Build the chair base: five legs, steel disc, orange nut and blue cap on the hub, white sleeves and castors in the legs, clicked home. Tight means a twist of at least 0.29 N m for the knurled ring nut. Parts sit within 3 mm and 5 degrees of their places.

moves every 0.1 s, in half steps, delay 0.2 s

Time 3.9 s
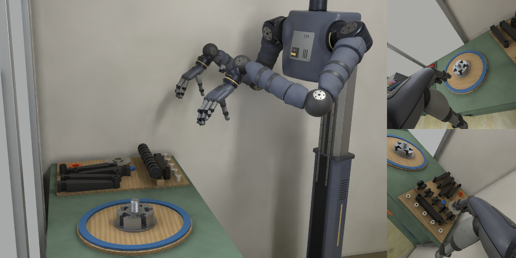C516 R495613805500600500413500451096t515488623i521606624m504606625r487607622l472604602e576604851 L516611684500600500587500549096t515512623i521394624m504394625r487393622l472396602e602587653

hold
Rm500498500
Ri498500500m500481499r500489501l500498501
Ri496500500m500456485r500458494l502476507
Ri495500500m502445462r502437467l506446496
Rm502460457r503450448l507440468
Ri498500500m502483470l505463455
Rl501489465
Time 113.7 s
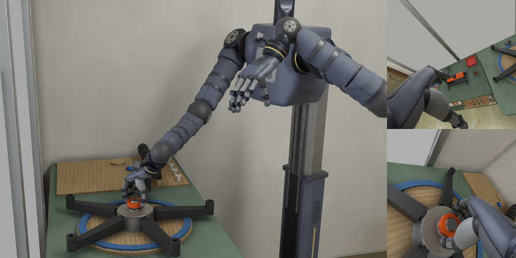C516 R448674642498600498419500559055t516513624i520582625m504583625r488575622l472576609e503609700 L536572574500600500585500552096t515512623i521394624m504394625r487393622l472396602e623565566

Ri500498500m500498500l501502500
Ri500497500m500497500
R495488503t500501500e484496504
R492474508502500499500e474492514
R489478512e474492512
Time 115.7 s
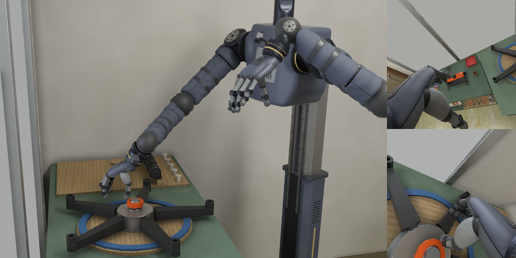C516 R433671648500600500400500509055t515516625i521586625m504587626r488587622l473589609e486606720 L536572574500600500585500552096t515512623i521394624m504394625r487393622l472396602e623566566

R541502484500472498500t501489500
R536500472500472498500t504492500
R530502462500472500500t505493500
R520502455498472500500t505496500e495492486
R508502454498472500500t505498500
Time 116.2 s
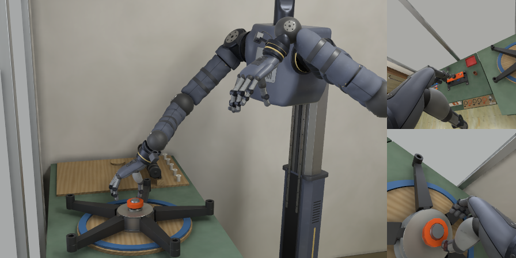C516 R442672647500600501401500485064t509508624i521586625m504587626r488587622l473589609e486608728 L536572574500600500585500552096t515512623i521394624m504394625r487393622l472396602e623566566

R497502456500472500500t505501500
R486500459500472500500t504503501
R476502465500472502500t504504501
R471502476500472502500t502505501
R466502487500472500500t500508500
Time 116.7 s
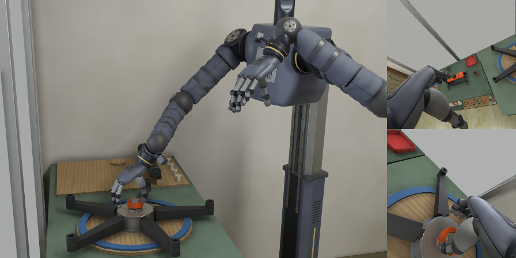C516 R445672634500600501410501456070t515502624i521586625m504587626r488587622l473589609e485605722 L536572574500600500585500552096t515512623i521394624m504394625r487393622l472396602e623566566

R465502501498472500500t497509500
R467502514500472502500t494508500
R477502527500472502500t492505500
R487502536500472500500t491500500
R499502537500472500500t492497500
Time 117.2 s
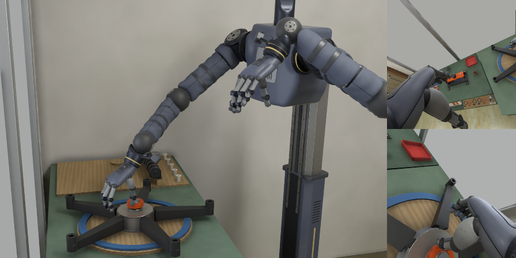C516 R438672630500600500423500436063t522509624i521586625m504587626r488587622l473589609e482601719 L536572574500600500585500552096t515512623i521394624m504394625r487393622l472396602e623566566

R513504536500470500500t493492500
R527506532500470500500t496490500e486492546
R537506526500472498500t500488500
R544502513500472498500t504489500
R548502504500472498500t506491500
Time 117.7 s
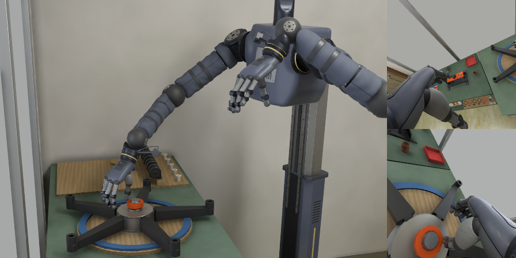C516 R438672638499600500445499416058t509514624i521586625m504587626r488587622l473589609e477598730 L536572574500600500585500552096t515512623i521394624m504394625r487393622l472396602e623566566

R548504492500472500500t506494500
R542504482500472500500t505497500
R536502472500472498500t506499501
R528502464500472498500t506501501
R517502459500472500500t505503501
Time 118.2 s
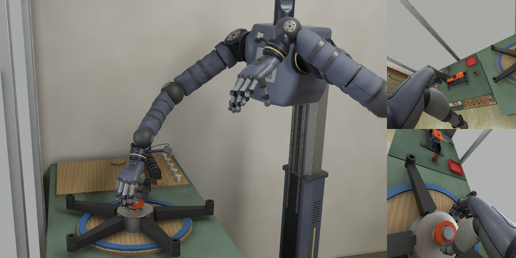C516 R448672639499600500467500406069t511502624i521586625m504587626r488587622l473589609e476597734 L536572574500600500585500552096t515512623i521394624m504394625r487393622l472396602e623566566

R506502462500472500500t504507501
R492502467498472500500t500510501
R480502472498472500500t497511501
R478500482498478501500t493510500
Rt490506500
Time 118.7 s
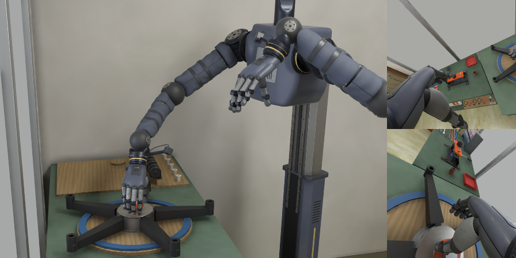C516 R454673629500600501496501400071t523501624i521586625m504587626r488587622l473589609e477596722 L536572574500600500585500552096t515512623i521394624m504394625r487393622l472396602e623566566

R493502502t491502499
Rt494500499
Rt495498499
Rt497496500
R496500501t498495500
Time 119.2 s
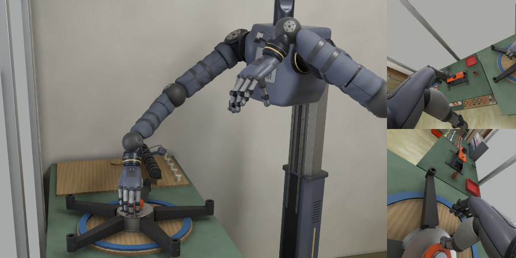C516 R451673626500600500505500400059t515513624i521586625m504587626r488587622l473589609e479596717 L536572574500600500585500552096t515512623i521394624m504394625r487393622l472396602e623566566

R481500501t499494500
R468500504t499493500
R464500513t499492500
R467502525t499491500
R475502535t499489500
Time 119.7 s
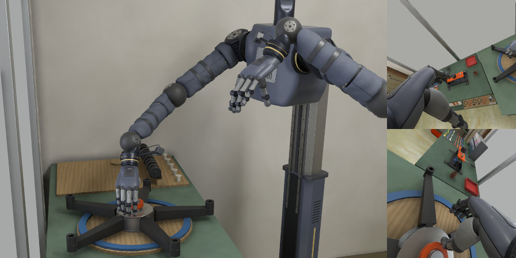C516 R448672626500600500505500400059t514512624i521586625m504587626r488587622l473589609e479595715 L536572574500600500585500552096t515512623i521394624m504394625r487393622l472396602e623566566

R485502542t501488500
R501502544t503488500
R515502539t505491500e487500552
R523502531t505495500
R529502522t505498500
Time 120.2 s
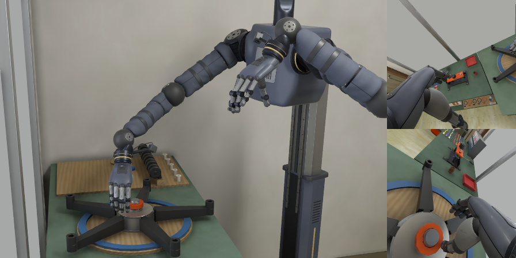C516 R443672634500600500506500400067t511504624i521586625m504587626r488587622l473589609e477596721 L536572574500600500585500552096t515512623i521394624m504394625r487393622l472396602e623566566

R534502511t503501500
R537502499t503503501
R534500488t502505501
R530500479t502506501
R522500469t501507500
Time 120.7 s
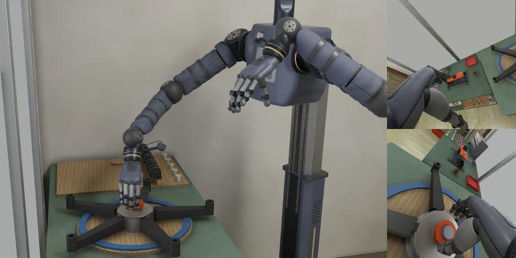C516 R451673639499600500505500400072t515500624i521586625m504587626r488587622l473589609e475596731 L536572574500600500585500552096t515512623i521394624m504394625r487393622l472396602e623565566

R512502462t501508500
R499502463t500509500
R487500464t497511500
R473500470t495510500
R464500478t493507500
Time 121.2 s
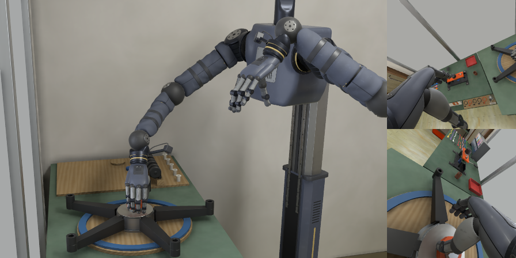C516 R456673631500600500505500400069t520503624i521586625m504587626r488587622l473589609e477596724 L536572574500600500585500552096t515512623i521394624m504394625r487393622l472396602e623565566

R459500490t492503500
R461502500t496498500
R465500514t499495500
R471500524t500493500
R477502533t500491500
